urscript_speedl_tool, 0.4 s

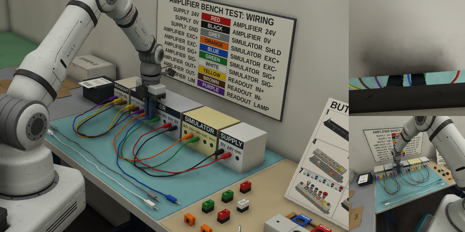R -61 642 1492, 0 100 0, 67 0 -75, 11. Base. Camera 700, 2 40 92, 100 -4 0

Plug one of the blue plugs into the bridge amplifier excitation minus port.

speedl(in_tool([-0.002, 0.000, -0.001, 0.00, 0.00, 0.00]), a=5)
rq_move(207)
set_base([0.000, 0.000, 0.000])
